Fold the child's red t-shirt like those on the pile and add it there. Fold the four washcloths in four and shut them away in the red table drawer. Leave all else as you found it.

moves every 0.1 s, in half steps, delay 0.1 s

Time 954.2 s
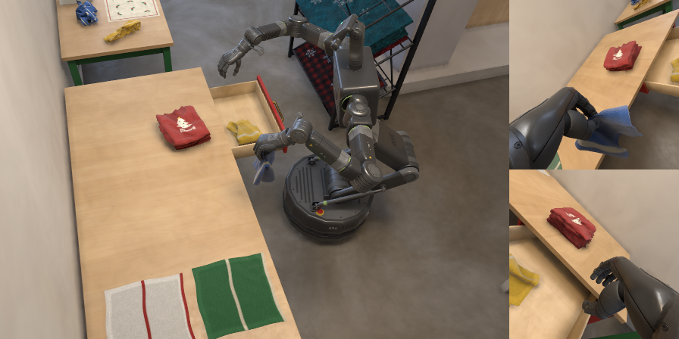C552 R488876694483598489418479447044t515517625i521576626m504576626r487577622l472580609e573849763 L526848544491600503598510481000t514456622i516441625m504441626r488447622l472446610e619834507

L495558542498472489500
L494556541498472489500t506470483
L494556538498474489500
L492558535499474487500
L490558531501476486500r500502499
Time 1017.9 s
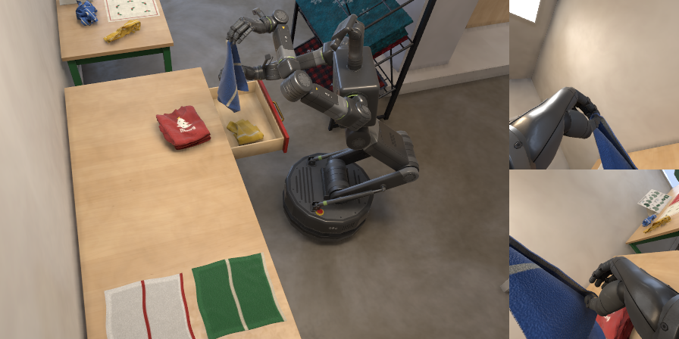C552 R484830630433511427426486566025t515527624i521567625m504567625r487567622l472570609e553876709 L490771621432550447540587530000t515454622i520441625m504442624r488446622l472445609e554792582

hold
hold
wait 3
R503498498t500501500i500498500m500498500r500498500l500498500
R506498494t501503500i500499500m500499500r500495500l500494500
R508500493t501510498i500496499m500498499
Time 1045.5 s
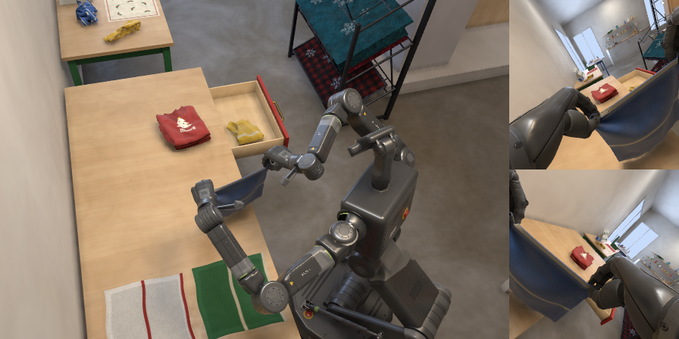C552 R528832515474593527435463566000t516544622i522556625m504553624r487551622l473553610e596786554 L476835484505588548531544416000t515454622i520441625m504442624r488446622l472445609e527835389

hold
hold
hold
hold
hold
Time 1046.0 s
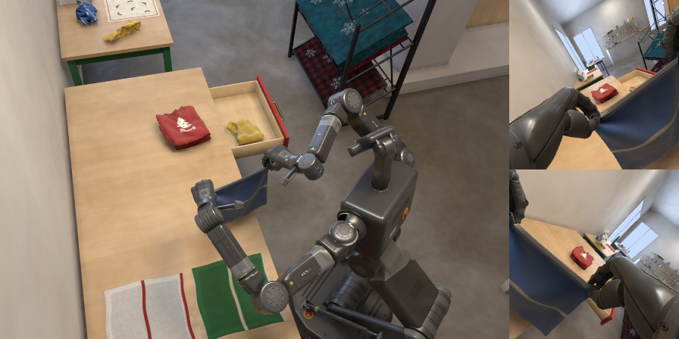C552 R528832515474593527435463566000t516544622i522556625m504553624r487551622l473553610e596786554 L476835484505588548531544416000t515454622i520441625m504442624r488446622l472445609e527835389

hold
hold
hold
hold
hold
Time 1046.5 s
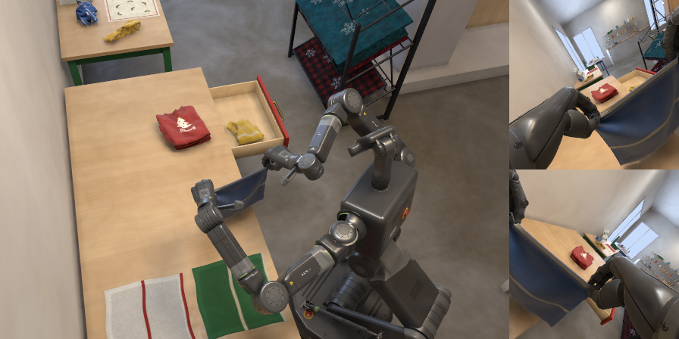C552 R528832515474593527435463566000t516544622i522556625m504553624r487551622l473553610e596786554 L476835484505588548531544416000t515454622i520441625m504442624r488446622l472445609e527835389

hold
hold
hold
hold
hold
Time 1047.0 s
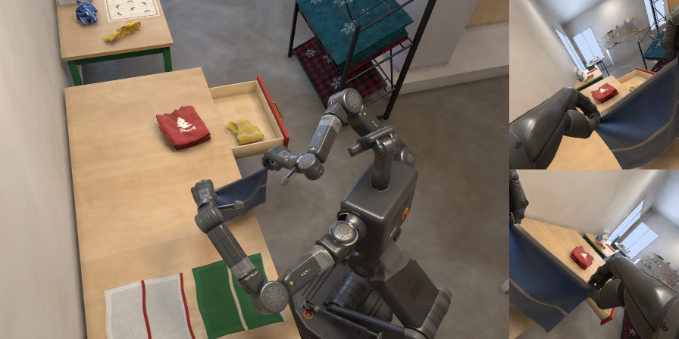C552 R528832515474593527435463566000t516544622i522556625m504553624r487551622l473553610e596786554 L476835484505588548531544416000t515454622i520441625m504442624r488446622l472445609e527835389

hold
hold
hold
hold
hold
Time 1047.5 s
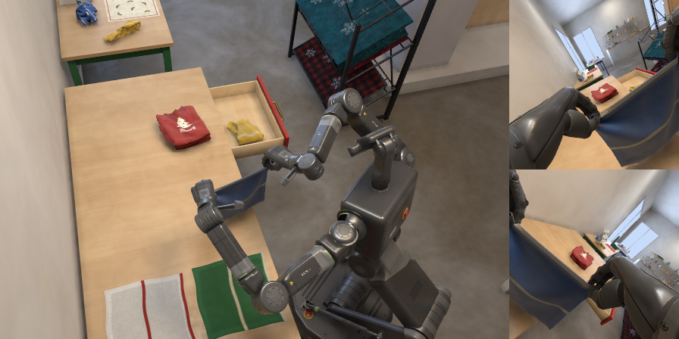C552 R528832515474593527435463566000t516544622i522556625m504553624r487551622l473553610e596786554 L476835484505588548531544416000t515454622i520441625m504442624r488446622l472445609e527835389

hold
hold
hold
hold
hold
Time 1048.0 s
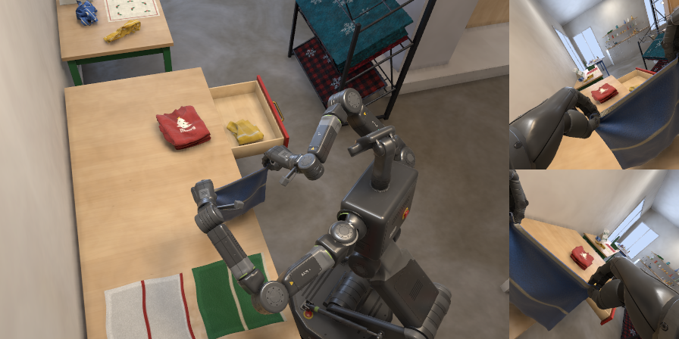C552 R528832515474593527435463566000t516544622i522556625m504553624r487551622l473553610e596786554 L476835484505588548531544416000t515454622i520441625m504442624r488446622l472445609e527835389

hold
hold
hold
hold
hold
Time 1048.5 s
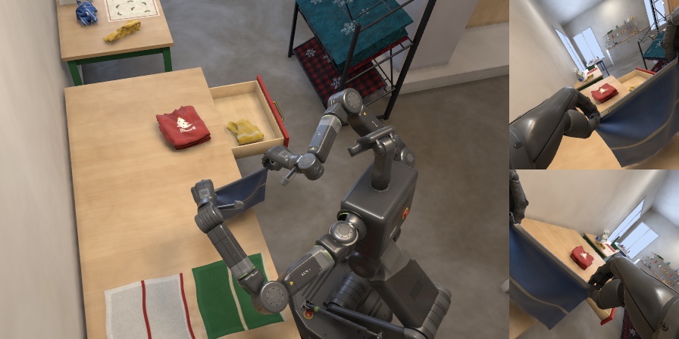C552 R528832515474593527435463566000t516544622i522556625m504553624r487551622l473553610e596786554 L476835484505588548531544416000t515454622i520441625m504442624r488446622l472445609e527835389

hold
hold
hold
hold
hold
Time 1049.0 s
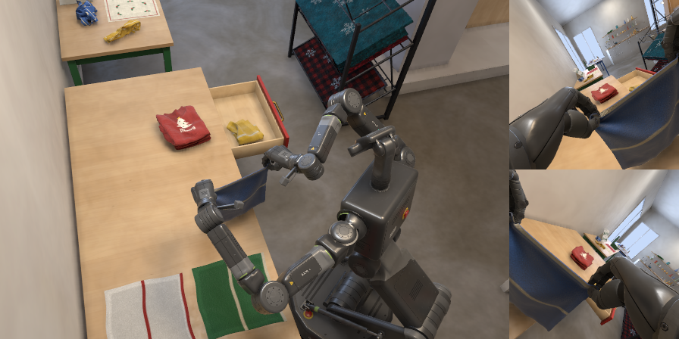C552 R528832515474593527435463566000t516544622i522556625m504553624r487551622l473553610e596786554 L476835484505588548531544416000t515454622i520441625m504442624r488446622l472445609e527835389

hold
hold
hold
hold
hold
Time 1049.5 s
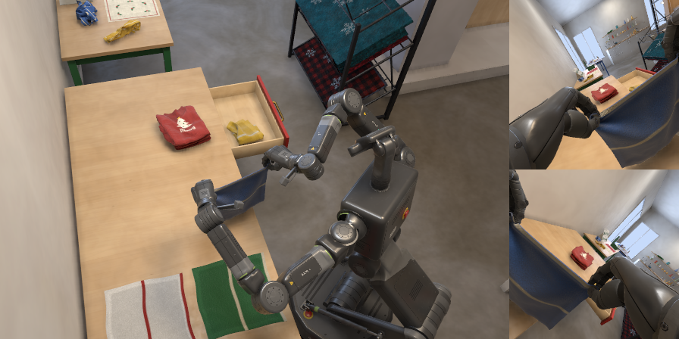C552 R528832515474593527435463566000t516544622i522556625m504553624r487551622l473553610e596786554 L476835484505588548531544416000t515454622i520441625m504442624r488446622l472445609e527835389

hold
hold
hold
hold
hold
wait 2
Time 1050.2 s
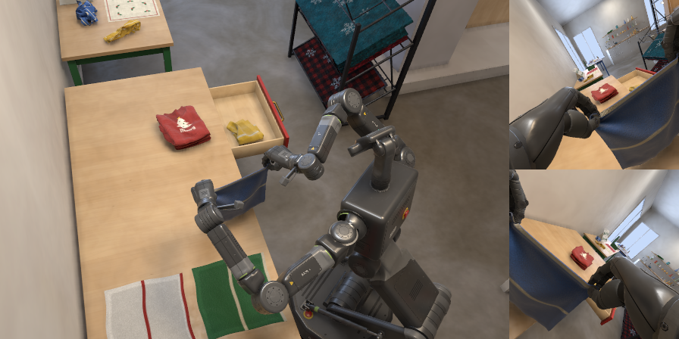C552 R528832515474593527435463566000t516544622i522556625m504553624r487551622l473553610e596786554 L476835484505588548531544416000t515454622i520441625m504442624r488446622l472445609e527835389

hold
hold
R487498521497502499500 L487496521497500499500
R469496546 L467496547496498498500
R448498577495504496500 L448496577494498497500
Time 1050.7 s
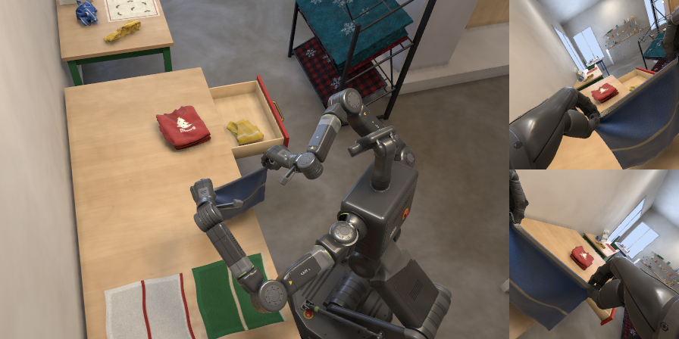C552 R527832517475593527436463567000t516544622i522556625m504553624r487551622l473553610e596786554 L475835486505588547531543415000t515454622i520441625m504442624r488446622l472445609e526835390

R437498590494504494500e499520533 L437498590492496498500
R436496588493506495500e497520527 L436496588492496498500
R442494575493506495500e490530522 L443496577492496498500
R452496560493506495500e481542518 L453494562492496498500
R459496552493504495500 L460496551492496498500
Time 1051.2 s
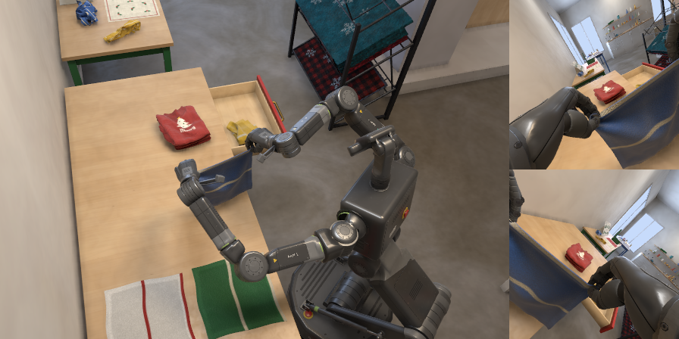C552 R510832538481596522437471572000t516544622i522556625m504553624r487551622l473553610e594794563 L458835508507591540535536413000t515454622i520441625m504442624r488446622l472445609e511832417

R468496544494504497500 L469494541493496500500
R476496535495506496500 L477496532493496500500
R485496522495506496500 L485494522492494498500
R491498512494506494500 L492496514492494498500
R501502497493504495500 L500500500492496498500
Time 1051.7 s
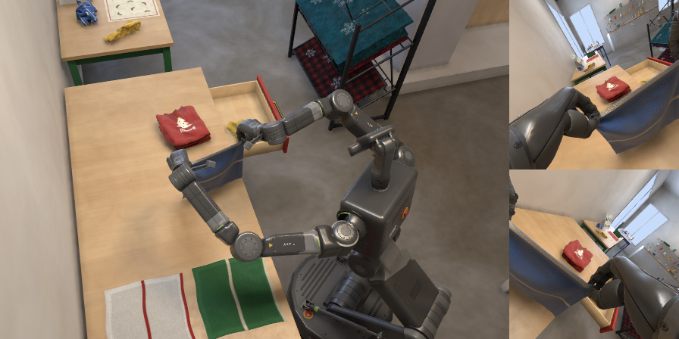C552 R504832545486598517439478576000t516544622i522556625m504553624r487551622l473553610e592798563 L452835515508594534539529412000t515454622i520441625m504442624r488446622l472445609e509828429

R511508487493502495500 L511508487492498498500
R521516472493500495500 L521518472491500496500e504500475
R526524462493500495500 L526526462491500496500e506506462
R527530459493500495500 L526528457491500496500e508510458
R525530460493500495500 L527528459491500496500e509512460
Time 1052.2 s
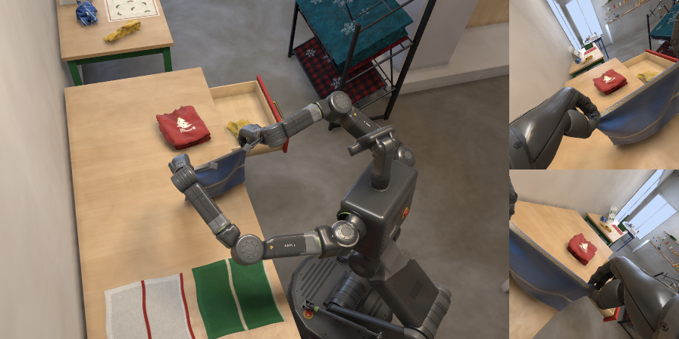C552 R508837538491599511439485578000t516544622i522556625m504553624r487551622l473553610e591799563 L456840508510596528540521411000t515454622i520441625m504442624r488446622l472445609e510829422

R524528463494500494500e494500490 L524528463492500498500e509508460
R526528462494500494500e496498489 L524526463494500497500e510510462
R526528462495500496500 L526528462494500497500
R526530462495500496500 L526528462493500495500
R525532464495500496500 L524532463491502496500
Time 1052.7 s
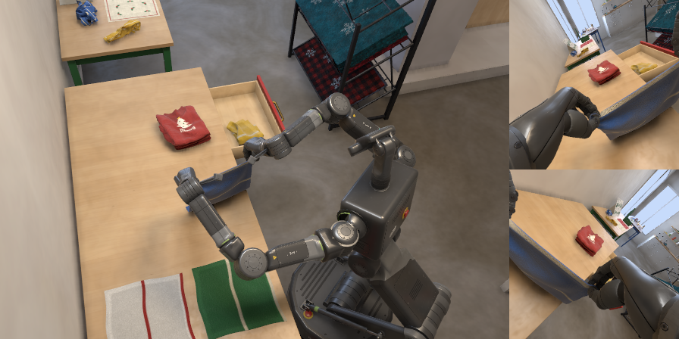C552 R514845528495600507439491578000t516544622i522556625m504553624r487551622l473553610e589800561 L462848498513597522541515410000t515454622i520441625m504442624r488446622l472445609e513831412

R525532464493500495500 L524532465491502496500
R524532465 L524532465494500497500
R523532464495500496500 L524532465495500499500
R523532464495500496500 L524532463495500499500
R523532464495500496500 L523532464495500499500
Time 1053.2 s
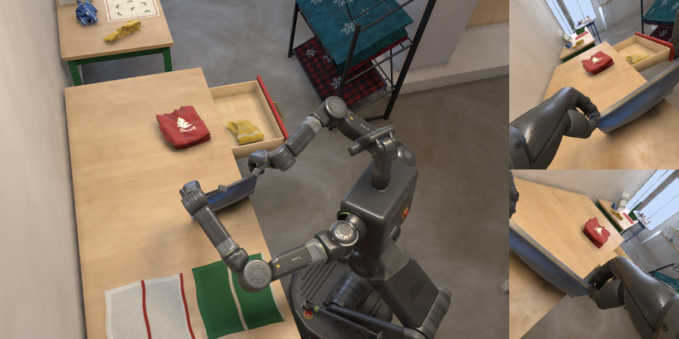C552 R519853519498600502438497579000t516544622i522556625m504553624r487551622l473553610e587804559 L467857489515598516541508409000t515454622i520441625m504442624r488446622l472445609e517834404

R524534465496500498500e490512487 L524532465494500497500
R524536465496500498500e491508484 L522532466
R523536468495500496500e487516486 L522534466496500498500
R523534468495500496500e487520486 L522534466496500498500
R522536466495500496500e486522485 L522536466494500497500
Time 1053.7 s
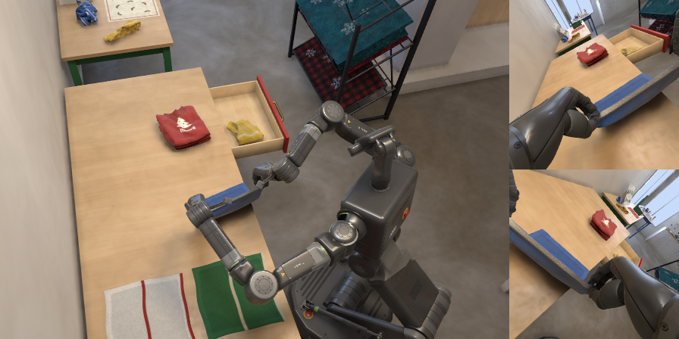C552 R524862511501600499438502579000t516544622i522556625m504553624r487551622l473553610e584807557 L472866480517598512541504409000t515454622i520441625m504442624r488446622l472445609e522836395

R523536468496500498500e487518482 L521536469495500499500
R519530473496500498500 L517528474495500499500
R514520480 L514520480
R508510490497500499500 L510510489
hold
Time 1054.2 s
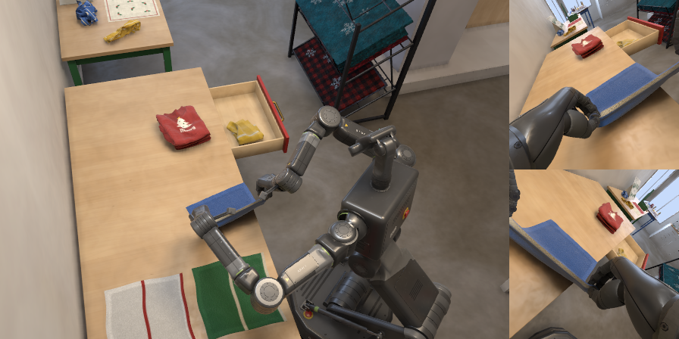C552 R527869504503600496438505579000t516544622i522556625m504553624r487551622l473553610e583810554 L476872474519598509541500409000t515454622i520441625m504442624r488446622l472445609e525836391

hold
hold
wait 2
R511498498499498498500 L509496499497500499500
R518498499496498498500 L515496498496500498500
R522498499496498498500 L521496497495500499500
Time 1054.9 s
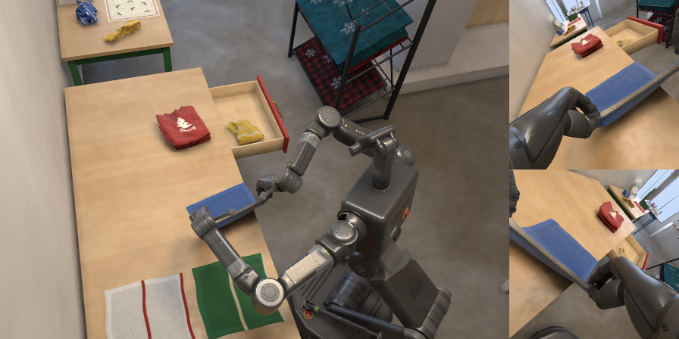C552 R528869504504600495438506578000t516544622i522556625m504553624r487551622l473553610e583811555 L476873474519598508541499409000t515454622i520441625m504442624r488446622l472445609e526836390

R522496499496498498500 L521496497495500499500
R521498497496498498500 L521498497495500499500
R520498498495498496500 L521498497496500498500
R521498497495496496500 L521498497496500498500
R520496498 L520496498496500498500
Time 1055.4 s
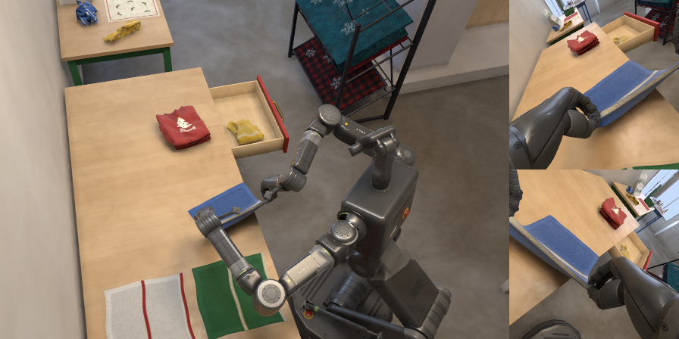C552 R533869503507599492437511577000t516544622i522556625m504553624r487551622l473553610e584811558 L481873473521598504541495409000t515454622i520441625m504442624r488446622l472445609e527836389

R515498498499498498500 L513496499
hold
L503498501498500501500
L503498501
hold
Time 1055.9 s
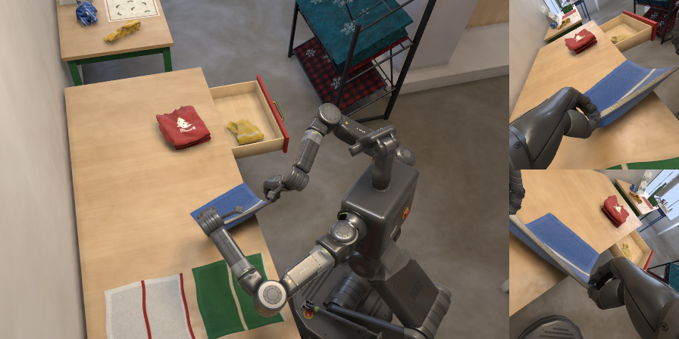C552 R535869503508599491436512576000t516544622i522556625m504553624r487551622l473553610e584811559 L483873473522598502541493409000t515454622i520441625m504442624r488446622l472445609e527836389

hold
R498498508 L500498504
R492502514497500499500 L494500510497498499500
R485506522496500498500 L489504518496498498500
R482510529495498496500 L485506522494496497500
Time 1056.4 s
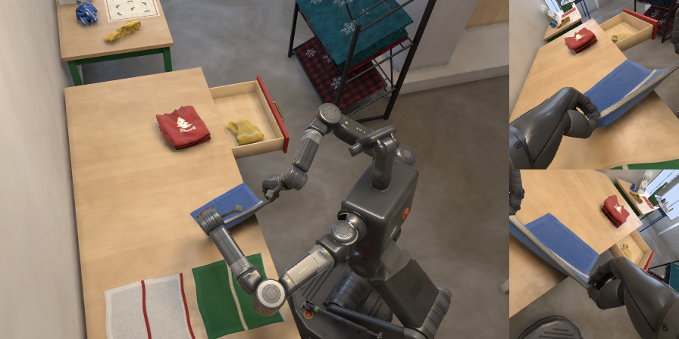C552 R534870505508599490436513576000t516544622i522556625m504553624r487551622l473553610e584812560 L482873474522598501541492409000t515454622i520441625m504442624r488446622l472445609e527836389

R479512531495498496500 L485508522494496497500
R479512531495500496500 L485508522495494499500
R480512530496500498500 L485508522495496499500
R480512530496498498500 L485508522495496499500
R480512530496498498500 L485508522494496497500
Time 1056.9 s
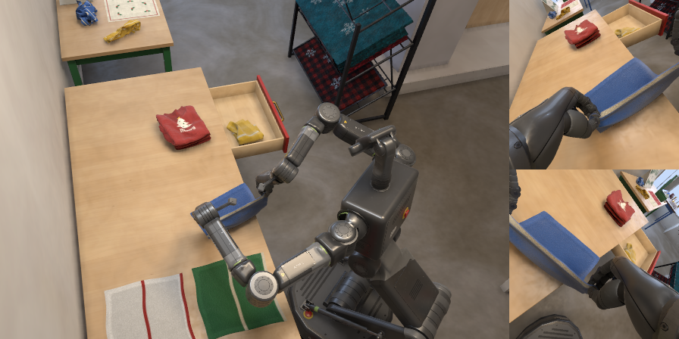C552 R528874512512598486436518574000t516544622i522556625m504553624r487551622l473553610e585816565 L478876480525597497544486412000t515454621i520441625m504442624r488446622l472445609e521837398

R479512531495500496500e502512511 L486510524494494497500
R480514530495500496500e502510511 L485510525495496499500e481498532
R480514530496498498500e502514511 L485510522495496499500
R480514530496498498500e500516507 L485508522495496499500
R480516530496500498500 L487512521494496497500
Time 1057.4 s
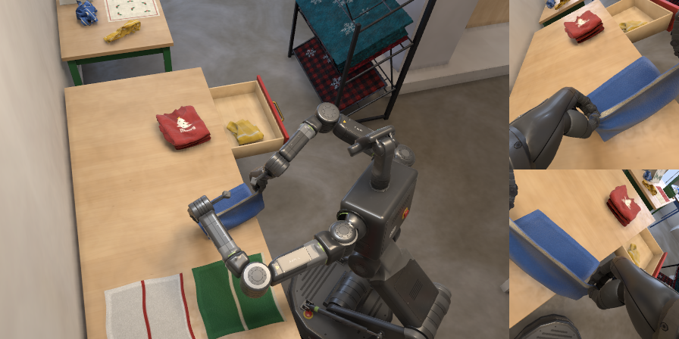C552 R522877520516597483436523573000t516544622i522556625m504553624r487551622l473553610e586820568 L473879486528596493547480414000t515454621i520441625m504442624r488446622l472445609e516837405

R480516530495500496500e497530506 L487514521494498497500
R481518527494500497500e499538510 L485514522494500497500
R481518527494500497500e497536506 L485512522494500497500
R481516527496500498500 L487512521494500497500
R482518529496500498500 L486514520495500499500
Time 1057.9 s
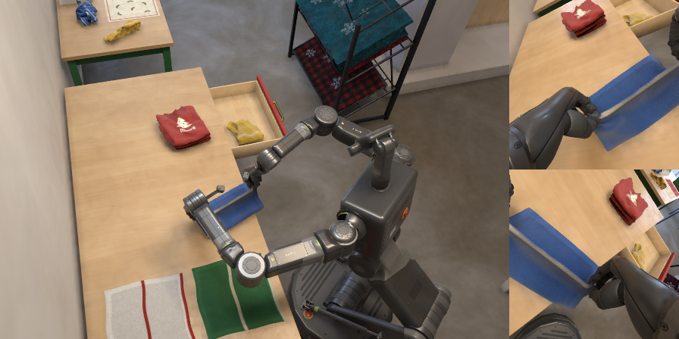C552 R517882526519596478437529572000t516544622i522556625m504553624r487551622l473553610e585827570 L469883491531594488547474416000t515454621i520441625m504442624r488446622l472445609e512838414

R481518527496500498500 L486516520495500499500
R484522528495500496500 L487518521494500497500
R483522526495500496500 L487518521492500498500
R481520527496500498500 L487518521492500498500
R481520527496500498500 L486518520494500497500
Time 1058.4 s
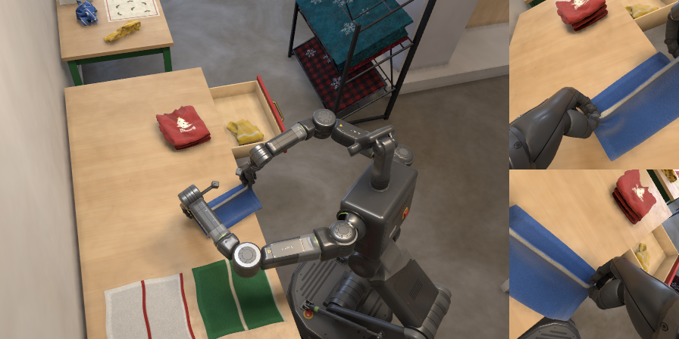C552 R512887532522594475438533571000t516544622i522556625m504553624r487551622l473553610e585830570 L466887495533593484547469417000t515454621i520441625m504442624r488446622l472445609e510839422

R483522526496500498500 L488518519494500497500
R485522525496500498500 L488518519494500497500
R489518520496500498500 L491516517495500499500
R491512517 L494512513
R495506507
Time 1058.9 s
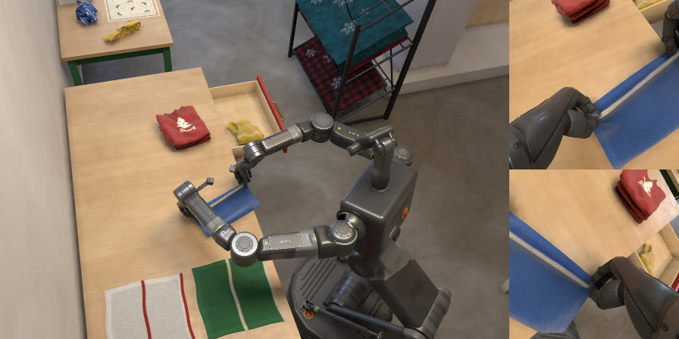C552 R508893538525593472438537569000t516544622i522556625m504553624r487551622l473553610e584835569 L463892499536591479546463419000t515454621i520441625m504442624r488446622l472445609e508840432

R501500502500500500500
R504498500 L503496501500500500500
hold
hold
hold
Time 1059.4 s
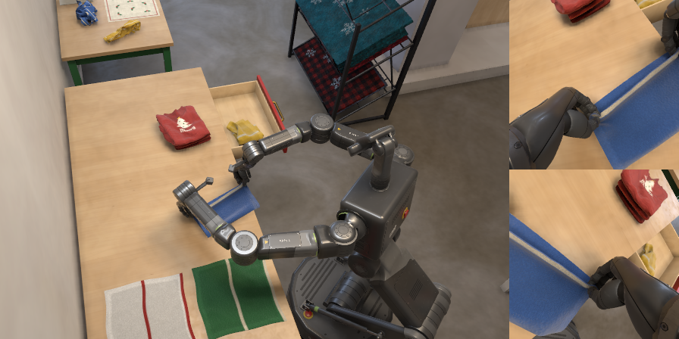C552 R508893539525593472438537569000t516544622i522556625m504553624r487551622l473553610e584835569 L462893500536591479546463419000t515454621i520441625m504442624r488446622l472445609e508840433

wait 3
R501502502 L501502502
R499506503 L499506503
R500508504 L499508505
R499504505 L499504505t502488495i500512496
R500500507t501509497i499492498m500499500r500502500l500502500 L499500505t501493497i500510497r500499500l500499500
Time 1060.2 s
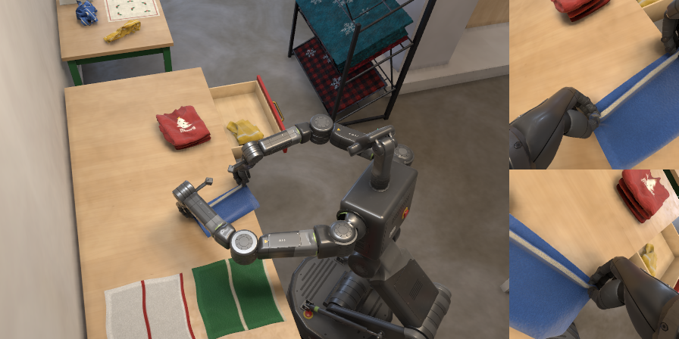C552 R507895539525593472438537569000t516544622i522556625m504553624r487551622l473553610e584836568 L462894501536591479545463419000t515454622i520441625m504442624r488446622l472445609e508841435

R500496504t500498501i499499500m500503501r500506500l500505500 L499496505t500504501i500503499m500499500r500495500l500495500
R500494504t499491502i499503500m500506501r501508500l500508500 L499494505t499511503i500499500m500498501r500494500l500494500
R499494505m500506501r500507500l500505500 L500492504t499513503i500498500m500497501r500494500l500494500
R499494505t500488502i500507500m500507501r500507500l500506500 L500492504t500514502i500495500m500495501r500494500l501494500
R499494505t500495501i500503501m500503501r500503500 L499492505t500505500i500498500m500498500r500498500l501498500
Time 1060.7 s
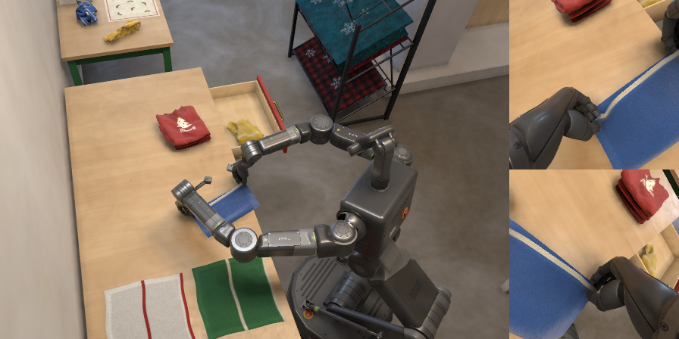C552 R506895541525593472438537569008t515536624i521559625m504559625r487559622l473560610e584836568 L461894502536591479546463419009t515465624i521440625m504440625r488440622l472438609e508841436

R499492505t500494500i500506500m500505500r500506500l500507500 L499492505t500505500i500495500m500495500r500495500l500495500
R499492505t500498500i500501500m500502500r500502500l500504500 L499492505t500501500i500498500m500498500r500498500l500498500
R499490505t500495500i500505500m500506500r500506500l500506500 L499490505t500505500i500494500m500495500r500494500l500494500
R499490505t500498500i500502500m500502500r500502500l500502500 L500490507t500502500i500498500m500498500r500498500l500498500
R499490505t500494500i500506500m500505500r500506500l500505500 L500488507t500505500i500495500m500495500r500495500l500494500
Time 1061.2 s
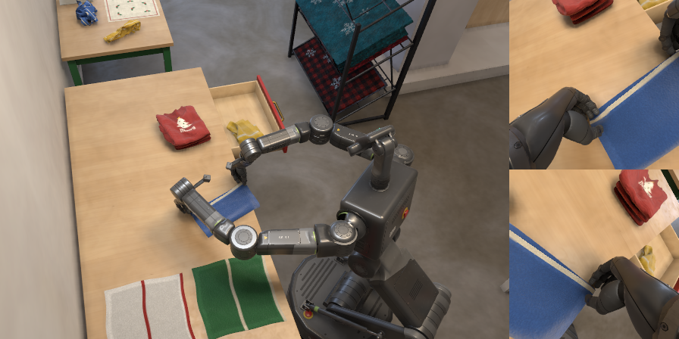C552 R505893542525593472438537569022t515528624i521565626m504566625r487566622l473568610e583836567 L460893503536591479546463419022t515472624i521434625m504434625r488434622l473432609e508841439

R499490505t500498500i500502500m500501500r500501500l499502500 L499488505t500502500i500498500m500498500r500498500l500498500
R500486504t500494500i500506500m500506500r500506500l499506500 L498486504t500506500i500494500m500494500r500495500l500494500
R500482504t500498500i500501500m500502500r500502500l500502500 L500482504t500502500i500498500m500498500r500498500l500499500
R503474501506498506500t500496500i500504500m500504500r500504500l500504500 L503474501504496507500t500504500i500496500m500496500r500496500l500496500
R506462494511496510500t500498500i500501500l500501500e507472508 L505462497510490513500i500498500r500498500l500498500
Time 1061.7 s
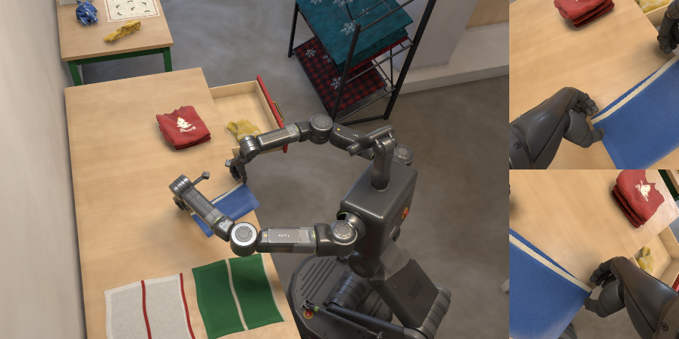C552 R504890543525593472438537569033t515523624i521571625m504571625r487571622l473573610e583835567 L459890504536591479546463419033t515477624i521429625m504429625r488429622l472427610e508839441

R508448490515494514500t500497500i500503500m500503500r500503500l500503500e508460509 L508448490512488516500t500503500i500498500r500497500l500497500
R510438489515494514500 L511440491515488517500i500498500m500498500
R510438494515492514500i500502500 L513438490515488517500t500502500e508478442
R511442496513492514500 L511440491513488518500
R510448501513488514500 L514442492511486519500
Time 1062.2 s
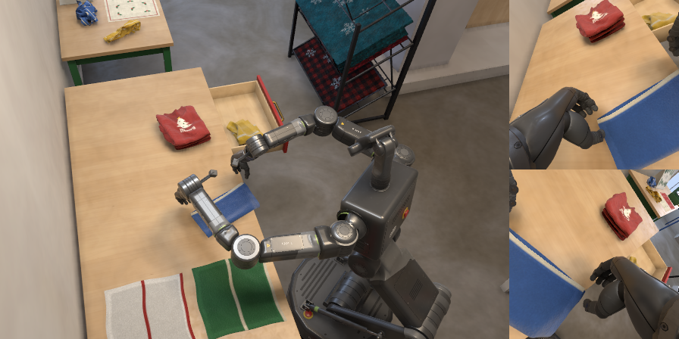C552 R505877542514598486430519569039t514520624i521574626m504574625r487575622l473576610e586824571 L460876503523597493559481421040t514480624i521426625m504426625r488425622l472424610e509834425

R511452507511486515500 L519446496511486519500
R515456517512482516500 L526448497509486520500
R520458526511482515500 L531450498510484522500
R523460535511482515500 L539452500510484522500
R524462541509482516500e541478546 L545454502510484522500
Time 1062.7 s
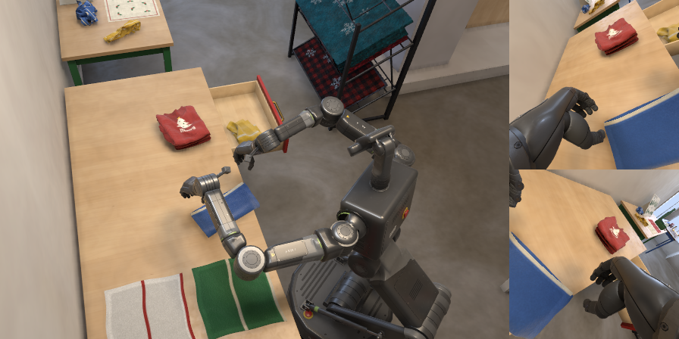C552 R508867545504600496421505561039t514520624i521574626m504574625r487575622l473576610e591819577 L464866502507600503569497428040t514481624i521426625m504426625r488425622l472424610e512832416

R527464549509482516500 L549454501510484522500
R528466556511482515500 L555456503510484522500
R531470561511484515500 L558458503509484520500
R529474562511484515500 L556462504508486518500
R521484543 L539474503505492513500
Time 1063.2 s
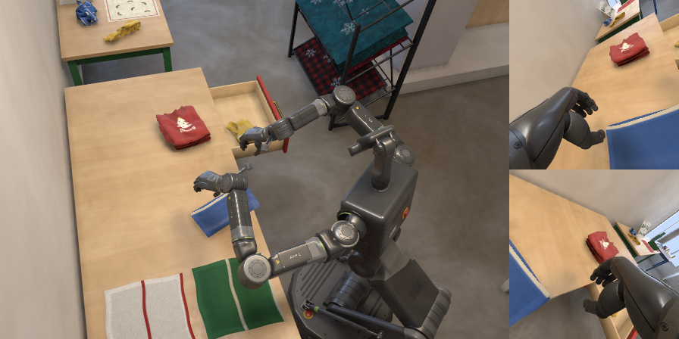C552 R514859560489599506413488547039t514520624i521574626m504574625r487575622l473576610e606816592 L477854503486598512578518440040t514481624i521426625m504426625r488425622l472424610e516830407

R511492519502494503500
L504498500
hold
L503498501500500500500
hold
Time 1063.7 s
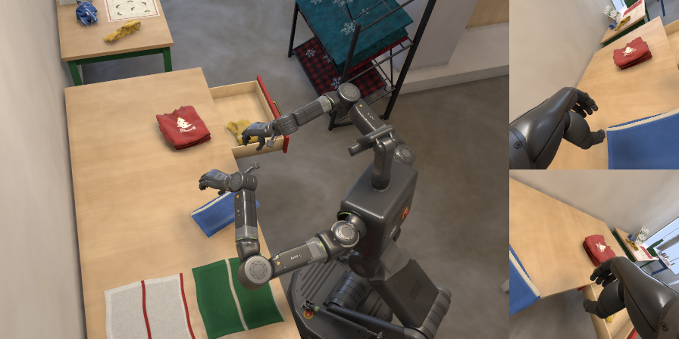C552 R515858563488599506411486544039t514520624i521574626m504574625r487575622l473576610e609816594 L479853503483598513578521441040t514481624i521426625m504426625r488425622l472424610e516830406

B500498503
B500490510
B501480522
B502469533
B503459544
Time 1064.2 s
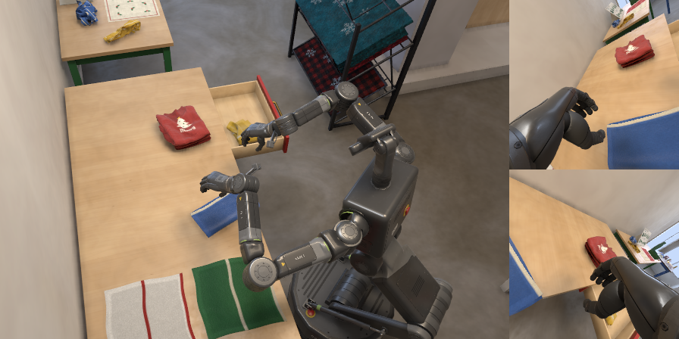C552 R514858561488599506409486539039t514520624i521574626m504574625r487575622l473576610e606816599 L482853500483598512581521446040t514481624i521426625m504426625r488425622l472424610e524830406

B504451553
B506444562
B507439568
B507435572
B507432574
